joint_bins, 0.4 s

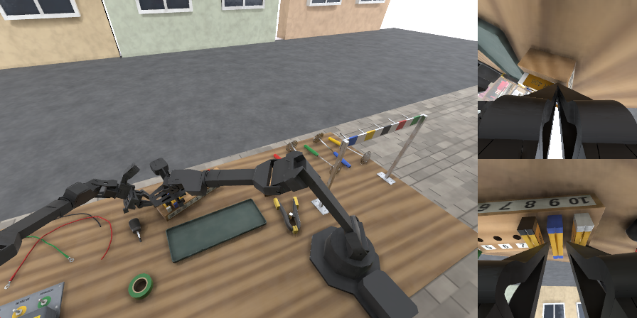R joints 52 41 65 -22 51 44, 483 -18 863, 49 16 -86, -32 95 -1, 23. L joints 30 47 65 58 60 -68, 499 38 849, -12 -78 -61, 91 15 -38, 0. Camera -83 -35 1478, 70 -32 -64, -42 -91 0

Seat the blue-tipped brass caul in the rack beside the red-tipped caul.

128 130 129 127 126 129 87 128 128 128 128 128 128 0
